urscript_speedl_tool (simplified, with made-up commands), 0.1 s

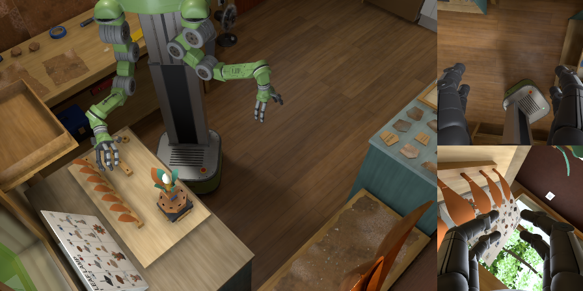R -549 1320 909, 31 31 -90, 65 -76 -4, 30, tips 18 -23 146, 18 23 146, -18 23 147, -18 -23 147. L 163 1422 1280, 18 98 -10, -70 5 -71, 126, tips 18 74 147, 18 -74 147, -18 -74 147, -18 74 147. Base. Camera 1540, -5 80 60, 100 6 0

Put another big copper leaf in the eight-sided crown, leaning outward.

right: speedl(in_tool([-0.069, -0.151, -0.170, -0.35, 0.28, -0.19]), a=5)
right: rq_move(194)
right: set_thumb([0.000, 0.000, 0.000])
right: set_index([0.000, 0.000, 0.000])
right: set_middle([0.000, 0.000, 0.000])
right: set_ring([0.000, 0.000, 0.000])
left: speedl(in_tool([0.000, 0.000, 0.000, 0.00, 0.00, 0.00]), a=5)
left: rq_move(0)
left: set_thumb([0.000, 0.000, 0.000])
left: set_index([0.000, 0.000, 0.000])
left: set_middle([0.000, 0.000, 0.000])
left: set_ring([0.000, 0.000, 0.000])
set_base([0.000, 0.000, 0.00])
